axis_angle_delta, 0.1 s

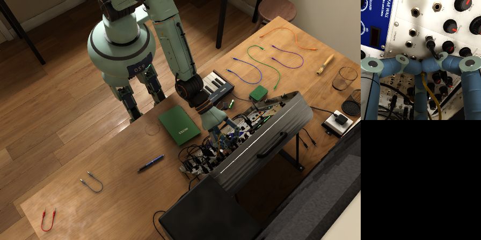R 691 -48 230, 87 0 -50, 49 -16 85, 2, tips 0 -7 131, 9 4 132, -9 5 132. Base. Camera 891 -425 1099, -39 31 -87, 66 75 -3

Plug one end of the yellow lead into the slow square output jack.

position: 0.9 0.0 -0.7; rotation: 0.02 0.99 -0.14 0.4; gripper: 0.3; thumb: 0.0 1.1 -0.9; index: -2.0 -0.9 -1.6; middle: 1.9 -1.1 -1.6
base: 0.0 0.0 0.0
